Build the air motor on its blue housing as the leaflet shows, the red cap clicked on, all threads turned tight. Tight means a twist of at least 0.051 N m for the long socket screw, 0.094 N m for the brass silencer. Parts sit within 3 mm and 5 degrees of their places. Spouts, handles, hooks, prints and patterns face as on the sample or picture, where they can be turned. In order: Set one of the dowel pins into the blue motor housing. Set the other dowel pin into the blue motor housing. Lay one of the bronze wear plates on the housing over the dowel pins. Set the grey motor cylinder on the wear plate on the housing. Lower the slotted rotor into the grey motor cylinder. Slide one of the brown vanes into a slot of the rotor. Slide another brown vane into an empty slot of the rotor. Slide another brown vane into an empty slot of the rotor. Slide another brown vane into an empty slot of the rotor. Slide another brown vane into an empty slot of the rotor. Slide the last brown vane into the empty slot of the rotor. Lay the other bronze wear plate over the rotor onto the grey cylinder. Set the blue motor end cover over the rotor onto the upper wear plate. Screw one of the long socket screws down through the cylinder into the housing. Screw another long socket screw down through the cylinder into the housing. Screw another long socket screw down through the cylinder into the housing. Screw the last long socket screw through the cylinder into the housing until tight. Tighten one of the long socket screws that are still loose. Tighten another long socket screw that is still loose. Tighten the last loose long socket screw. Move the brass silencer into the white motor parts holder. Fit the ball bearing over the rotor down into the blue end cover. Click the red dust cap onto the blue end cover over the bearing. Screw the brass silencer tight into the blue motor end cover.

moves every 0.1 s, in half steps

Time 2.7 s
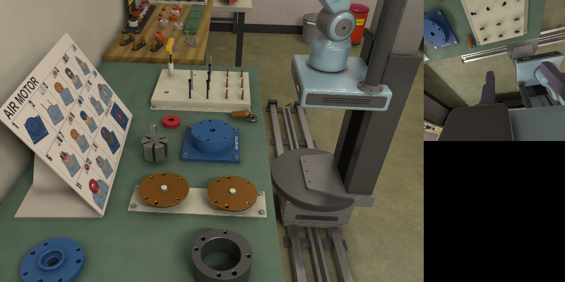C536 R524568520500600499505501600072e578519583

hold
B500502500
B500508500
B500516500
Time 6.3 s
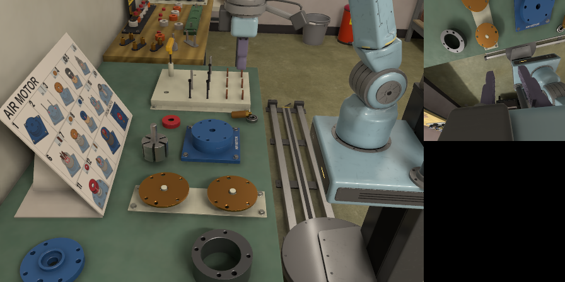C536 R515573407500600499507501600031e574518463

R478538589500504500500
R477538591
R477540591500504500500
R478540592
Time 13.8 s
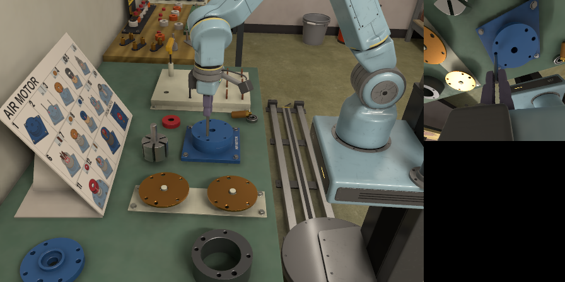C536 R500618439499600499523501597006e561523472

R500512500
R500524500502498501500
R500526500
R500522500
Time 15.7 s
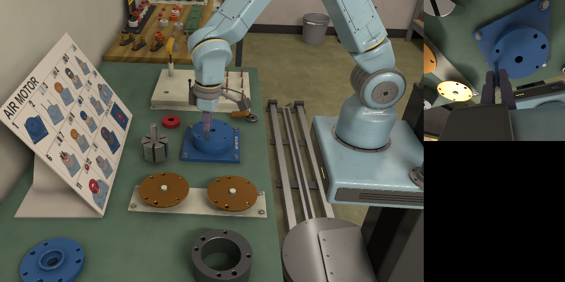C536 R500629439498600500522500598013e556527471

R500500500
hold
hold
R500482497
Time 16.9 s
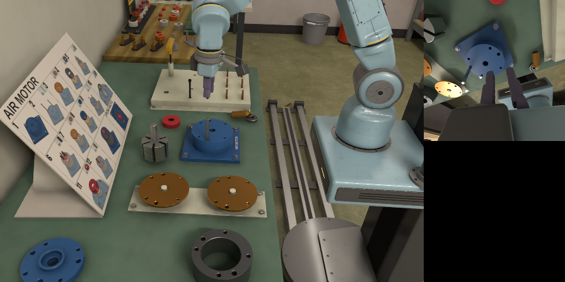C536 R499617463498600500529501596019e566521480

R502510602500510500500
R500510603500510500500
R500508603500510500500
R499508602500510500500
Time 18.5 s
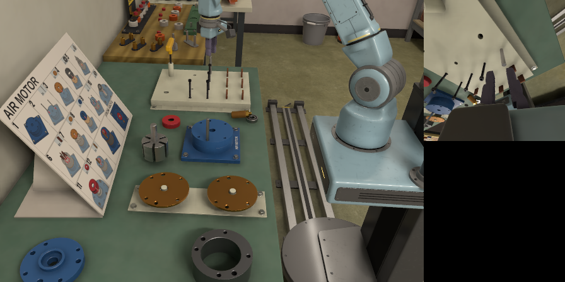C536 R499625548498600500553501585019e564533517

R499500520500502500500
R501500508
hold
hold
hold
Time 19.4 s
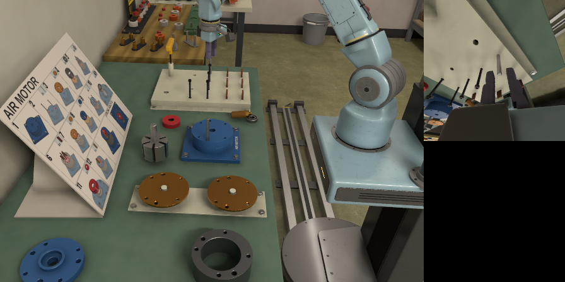C536 R499630549499600499554501584019e563535519

R502550501
R502548501
R502544501
R503530503
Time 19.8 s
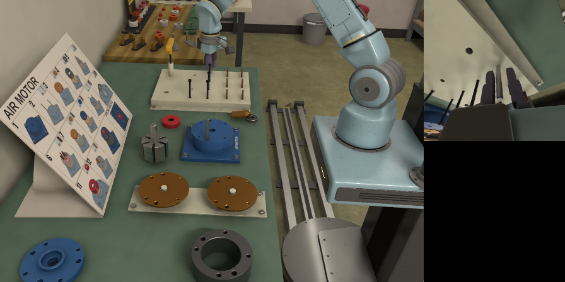C536 R500640550499600499554501584019e559539522

R503518503
R502508504
hold
hold
R500500500501500498480
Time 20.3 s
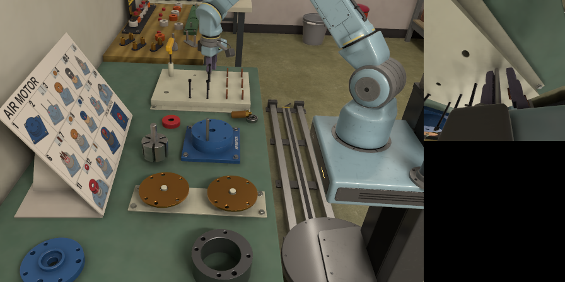C536 R500642550499600499554501584019e559540522

hold
hold
hold
hold
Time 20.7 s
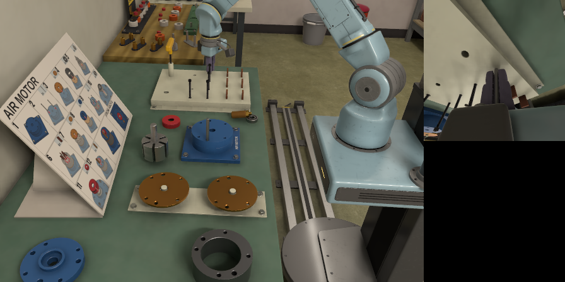C536 R500642550499600500554501584007e558540522

hold
hold
hold
R500492497
R500484497
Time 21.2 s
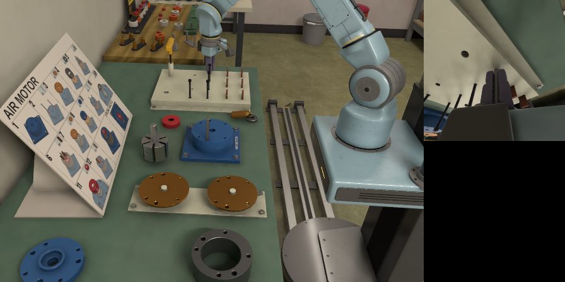C536 R500642550499600500554501584006e558540522

R500478497
R500474497
R498474499
R498476499
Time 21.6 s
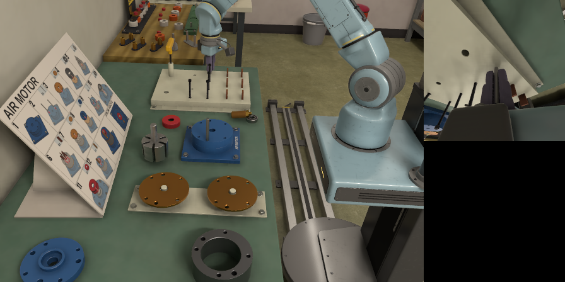C536 R500641550500600499554501584007e559540522

hold
hold
R498480499
hold
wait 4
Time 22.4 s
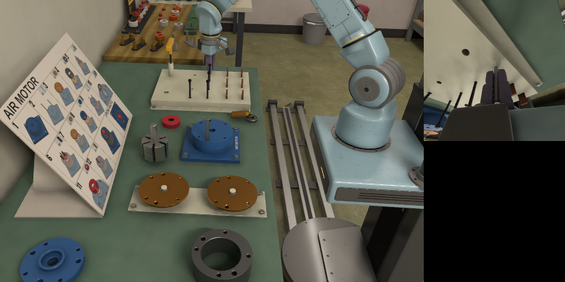C536 R500640550500600499554501584006e559539522

hold
R498482499
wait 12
R498484499
hold
hold
hold
R498484499
hold
hold
hold
R498484499
hold
hold
hold
R498484499
hold
hold
hold
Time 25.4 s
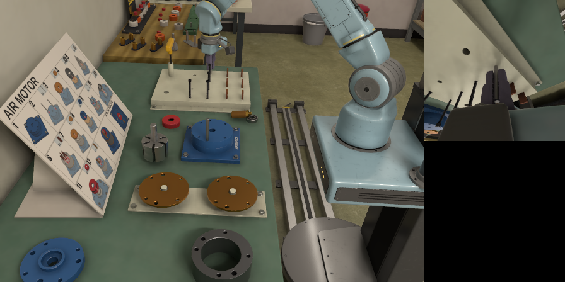C536 R500640550500600500554501584006e559539522

R498484499
hold
hold
hold
R498484499
hold
hold
R498484499
hold
hold
hold
R498484499
hold
hold
hold
hold
hold
hold
R498484499
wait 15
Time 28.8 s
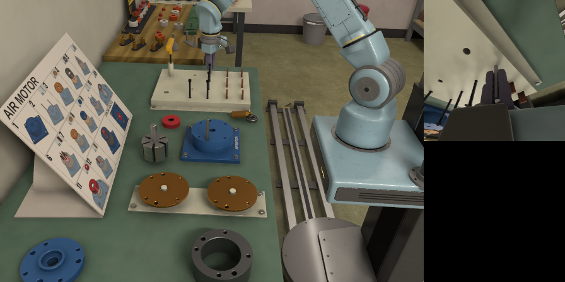C536 R500639550500600500554501584006e559539522

hold
hold
hold
hold
hold
hold
hold
hold
R498486499
hold
hold
hold
hold
hold
hold
R498486499
hold
hold
hold
hold
hold
hold
hold
R498486499
hold
hold
hold
hold
hold
hold
hold
hold
hold
hold
hold
hold
R498486499
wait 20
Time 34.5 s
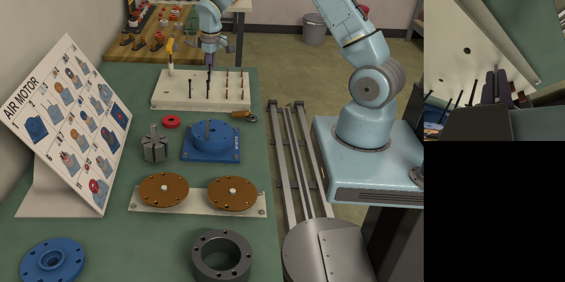C536 R500639550499600500554501584006e559539521

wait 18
R498488499
hold
hold
hold
hold
hold
hold
hold
hold
R500488497
hold
hold
hold
hold
hold
hold
hold
hold
hold
hold
R498488499
hold
hold
hold
hold
hold
hold
hold
hold
hold
hold
hold
R500488497
hold
hold
hold
hold
hold
hold
hold
hold
hold
hold
hold
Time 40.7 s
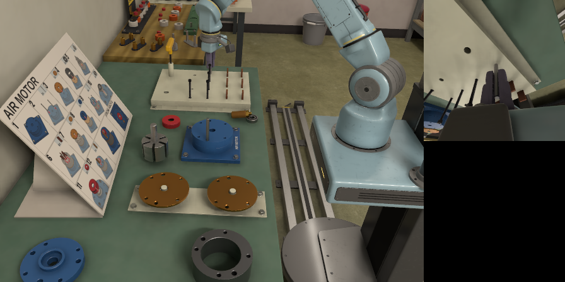C536 R500638550499600500554501584006e560539521

hold
hold
hold
hold
hold
hold
hold
hold
hold
hold
hold
hold
hold
hold
hold
R500488497
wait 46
R498490499
hold
hold
hold
hold
hold
hold
hold
hold
hold
hold
hold
hold
R500490497
hold
hold
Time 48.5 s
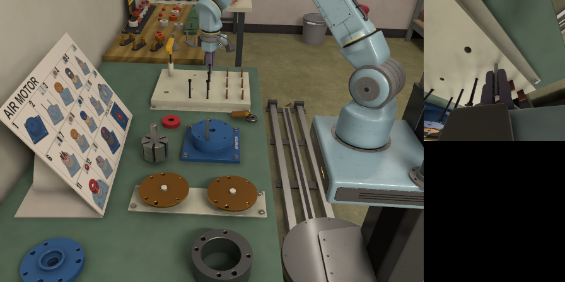C536 R500638550499600500554501584006e560538521

hold
hold
hold
hold
hold
hold
hold
hold
hold
hold
hold
hold
hold
hold
R498490499
hold
hold
hold
hold
hold
hold
hold
hold
R500490497
hold
hold
hold
hold
hold
hold
hold
hold
hold
hold
hold
hold
hold
hold
hold
hold
hold
hold
hold
hold
hold
hold
hold
hold
hold
hold
hold
R500490497
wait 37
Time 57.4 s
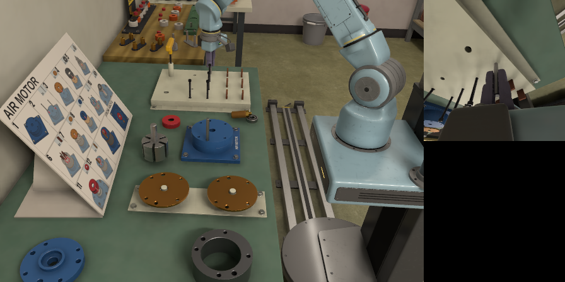C536 R500637550499600500554501584006e560538521

hold
hold
hold
hold
R500490497
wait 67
R500492497
hold
hold
hold
hold
hold
hold
hold
hold
hold
hold
hold
hold
hold
hold
hold
hold
hold
hold
hold
hold
hold
hold
R500492497
hold
hold
hold
hold
hold
hold
hold
hold
hold
hold
hold
hold
hold
hold
hold
hold
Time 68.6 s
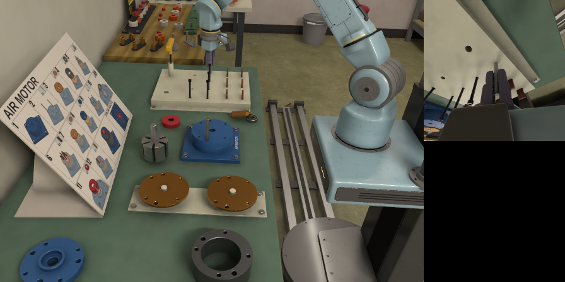C536 R500637550499600500554501584006e560538521

hold
hold
hold
hold
hold
hold
hold
hold
R500492497
hold
hold
hold
hold
hold
hold
hold
hold
hold
hold
hold
hold
hold
hold
hold
hold
hold
hold
hold
hold
hold
hold
hold
hold
hold
hold
hold
hold
hold
hold
hold
hold
hold
hold
hold
hold
hold
hold
hold
R500492497
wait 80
R500494497
hold
hold
hold
hold
hold
hold
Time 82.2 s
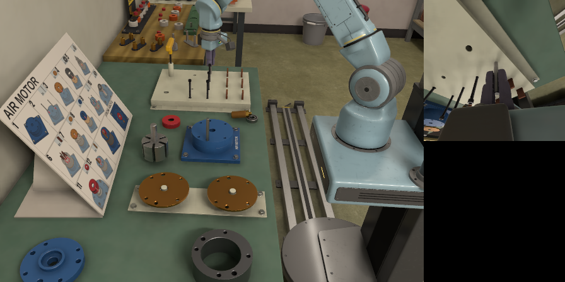C536 R500636550499600500554501584006e560538521

hold
hold
hold
hold
hold
hold
hold
hold
hold
hold
hold
hold
hold
hold
hold
R500494497
hold
hold
hold
hold
hold
hold
hold
hold
hold
hold
hold
hold
hold
hold
hold
hold
hold
hold
hold
hold
hold
hold
hold
hold
hold
hold
hold
hold
R500494497
hold
hold
hold
hold
hold
hold
hold
hold
hold
hold
hold
hold
hold
hold
hold
hold
hold
hold
hold
hold
hold
hold
hold
hold
hold
hold
hold
hold
hold
hold
hold
hold
hold
hold
hold
R500494497
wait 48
R500494497
hold
hold
hold
hold
hold
hold
hold
hold
hold
hold
hold
hold
hold
hold
hold
hold
hold
hold
hold
hold
hold
hold
hold
hold
hold
hold
hold
hold
hold
hold
hold
hold
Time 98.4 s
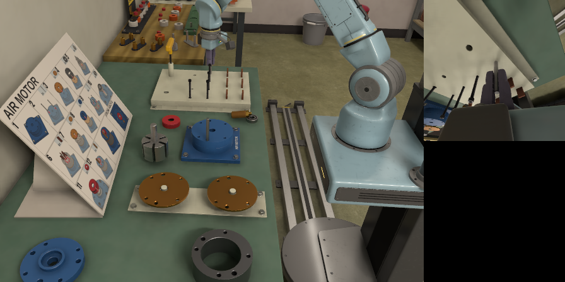C536 R500636550499600500554501584006e560538520

hold
hold
hold
hold
hold
hold
hold
hold
hold
hold
hold
hold
hold
hold
hold
hold
hold
hold
hold
hold
hold
hold
hold
hold
hold
hold
hold
hold
hold
hold
hold
hold
hold
hold
hold
hold
hold
hold
hold
hold
hold
hold
hold
hold
hold
hold
hold
hold
hold
hold
hold
hold
hold
hold
hold
hold
hold
hold
hold
hold
hold
hold
hold
hold
hold
hold
hold
hold
hold
hold
hold
hold
hold
hold
hold
R500494497
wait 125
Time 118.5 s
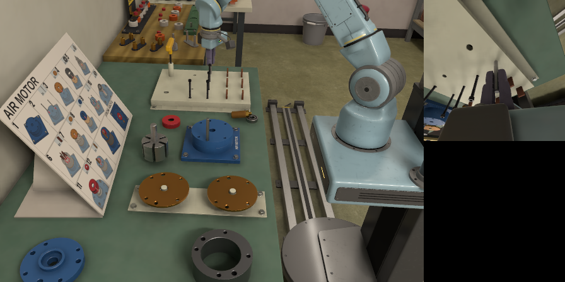C536 R500635550499600500554501584006e561537520

hold
hold
hold
hold
hold
hold
hold
hold
hold
hold
hold
hold
hold
hold
hold
hold
hold
hold
hold
hold
hold
hold
hold
hold
hold
hold
hold
hold
hold
hold
hold
hold
hold
hold
hold
hold
hold
hold
hold
hold
hold
hold
hold
hold
hold
hold
hold
hold
hold
hold
hold
hold
hold
hold
hold
hold
hold
hold
hold
hold
hold
hold
hold
hold
hold
hold
hold
hold
hold
hold
hold
hold
hold
hold
hold
hold
hold
hold
hold
hold
hold
hold
hold
hold
hold
hold
hold
hold
hold
hold
hold
hold
hold
hold
hold
hold
hold
hold
R500496497
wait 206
R498498499
hold
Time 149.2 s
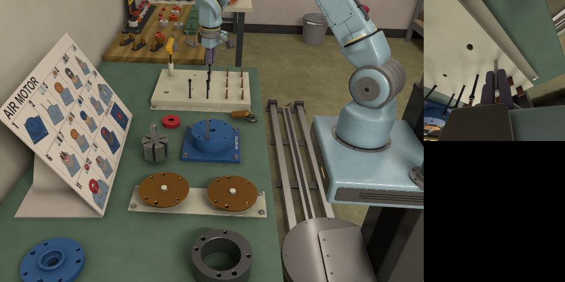C536 R500635550499600500554501584006e561537520

hold
hold
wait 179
R500482497
R500460497
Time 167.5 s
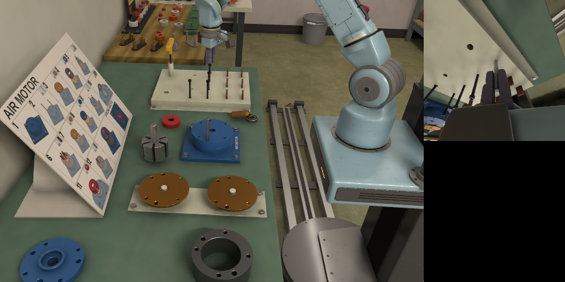C536 R500634550499600500554501584007e561537520

R500428497
R500410497e530470484
R501404490
R501412480
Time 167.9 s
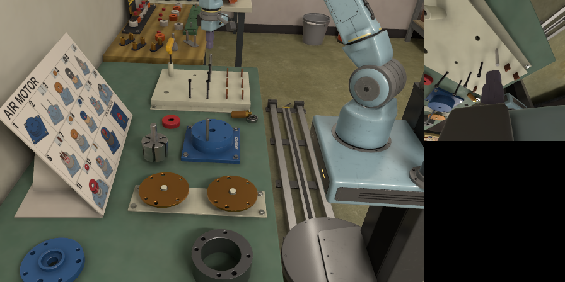C536 R500617549499600500554500584000e566531516

R501454477
R502488486
hold
hold
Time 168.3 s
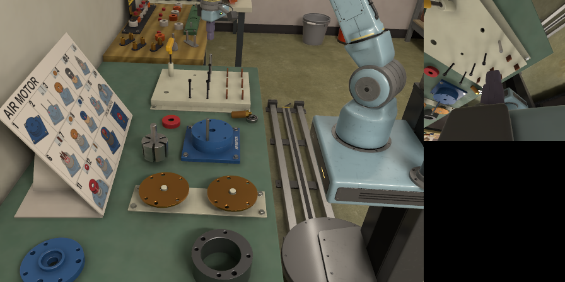C536 R500611546499600500554500584000e568528513

R500520506500500500520
R498540511
R498548514
R498546511
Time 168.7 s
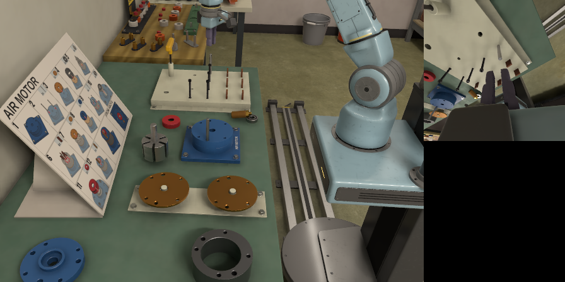C536 R500618548499600500554500584018e566531515

R499534507
R499520504
R500508503
hold
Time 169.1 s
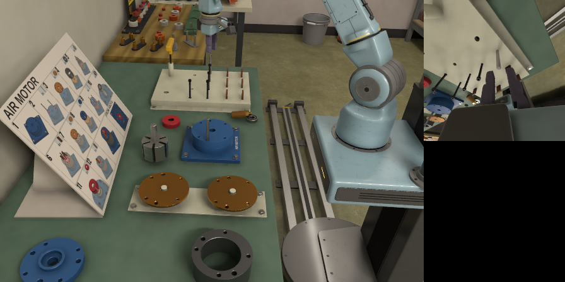C536 R500623549499600500554500584020e564533517

hold
hold
hold
R500516500
R500536500
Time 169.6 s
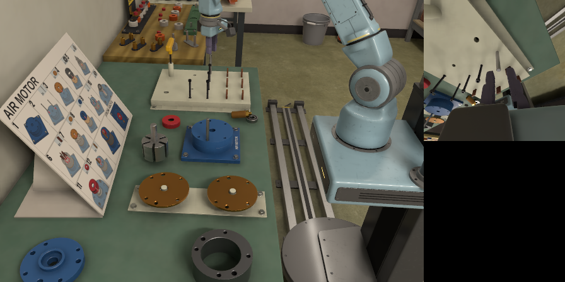C536 R500626549499600500554500584020e564533517

R499548502498500499500
R499550502
R502548501
R502542501
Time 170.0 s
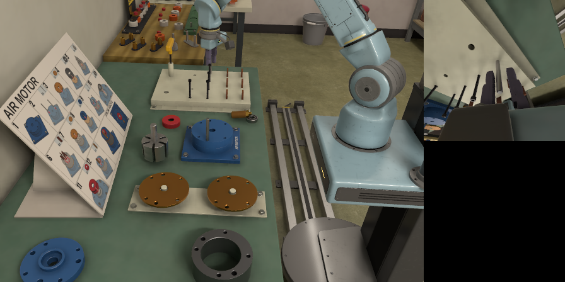C536 R500636550500600499554501584020e560538520

R502528504
R502518504
R503508503
hold
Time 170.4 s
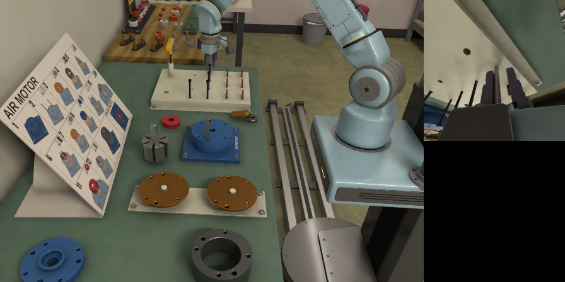C536 R500640550500600500554501584020e559539522

R500500500
R500500500500500500480
hold
hold
hold
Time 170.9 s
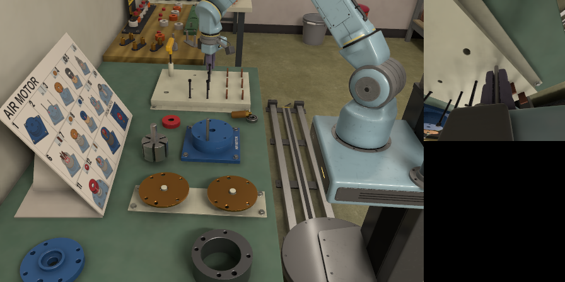C536 R500640550500600500554501584007e559539522

hold
hold
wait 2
R498494499
R498488499
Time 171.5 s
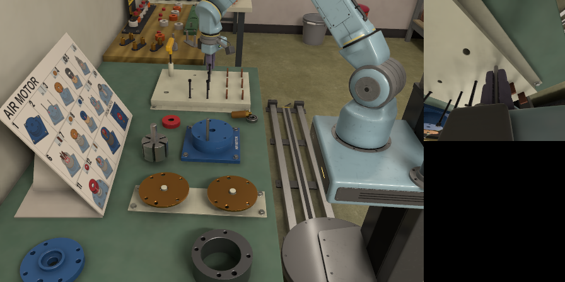C536 R500640550500600500554501584006e559539522

R498486499
R498482499
hold
hold
hold
hold
hold
hold
hold
hold
R498482499
hold
hold
hold
hold
hold
hold
hold
hold
hold
hold
R498482499
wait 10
R498482499
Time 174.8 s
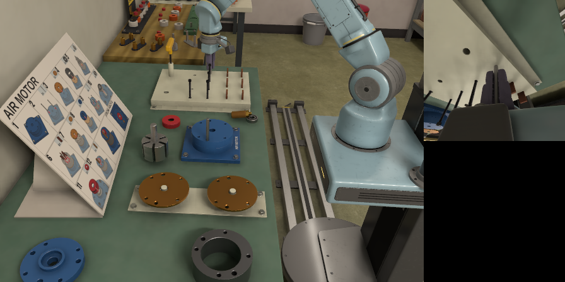C536 R500640550500600499554501584006e559539522

hold
hold
hold
hold
hold
hold
hold
hold
hold
R498482499
hold
hold
hold
hold
hold
hold
R498480499
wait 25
R498482499
hold
hold
hold
hold
hold
hold
hold
hold
hold
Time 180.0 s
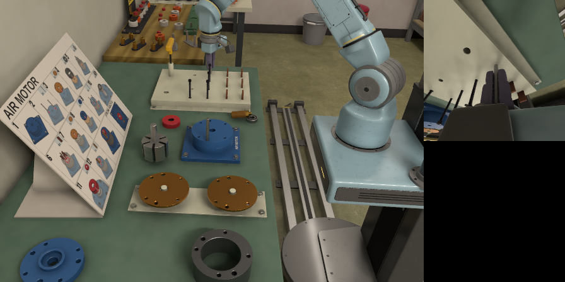C536 R500639550500600499554501584006e559539522

hold
hold
hold
R498482499
hold
hold
hold
hold
hold
hold
hold
hold
hold
hold
R498482499
hold
hold
hold
hold
hold
hold
hold
hold
R498482499
hold
hold
hold
hold
hold
hold
hold
hold
hold
R498482499
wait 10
R498482499
hold
hold
hold
hold
hold
hold
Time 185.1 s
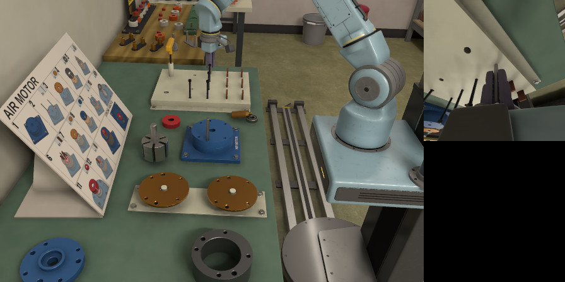C536 R500638550500600499554501584006e559539521

hold
hold
hold
hold
hold
R498482499
hold
hold
hold
hold
hold
hold
hold
hold
hold
hold
hold
hold
R498482499
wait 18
R498482499
hold
hold
hold
hold
hold
hold
hold
hold
